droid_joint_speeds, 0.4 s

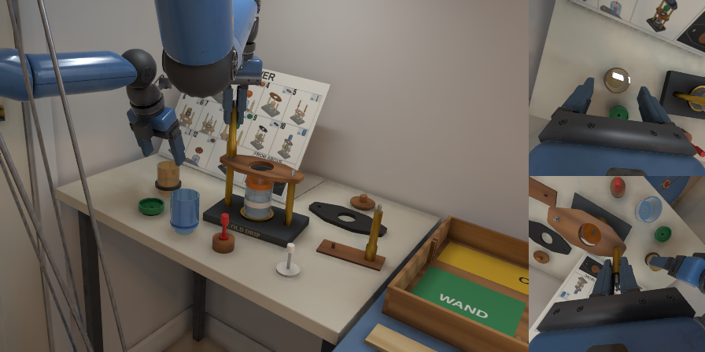R joints -29 22 84 0 -106 -18, 505 17 224, 0 0 -100, -73 68 0, 15. L joints -9 -7 95 -7 -67 -160, 470 181 104, 38 6 -92, 16 -99 0, 78. Torso joints 817. Base. Camera -289 -592 540, 76 50 -40, 58 -81 8

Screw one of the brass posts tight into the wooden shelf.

[0.00, 0.00, -0.03, 0.00, 0.03, 0.00, 1.00, 0.00, 0.00, -0.01, 0.00, 0.00, 0.00, 0.17, 0.000, 0.000, 0.000, 0.000]
